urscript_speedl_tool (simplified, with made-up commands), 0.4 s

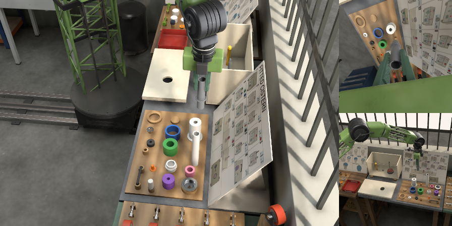R 82 748 841, 0 100 0, 99 0 -13, 23. Base. Camera 1819, -1 71 70, 100 2 0

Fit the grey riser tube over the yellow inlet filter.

speedl(in_tool([0.231, 0.048, -0.038, 0.00, 0.00, 0.00]), a=5)
rq_move(224)
set_base([0.000, 0.000, 0.000])
